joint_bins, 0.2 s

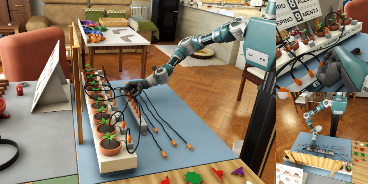R joints 38 56 -68 94 -14 -39 153, 642 -246 850, 65 49 -58, 65 -76 8, 1, tips 20 35 107, 18 57 108, 7 45 63, -10 43 56, -22 42 51. Torso joints 716. Base. Camera 998 842 1414, -32 -85 -42, -94 33 5

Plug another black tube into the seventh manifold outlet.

124 121 132 129 126 107 131 2 128 128 128 128 128 128 128 128 128 128 128 128 128 128 128 128 128 128 128
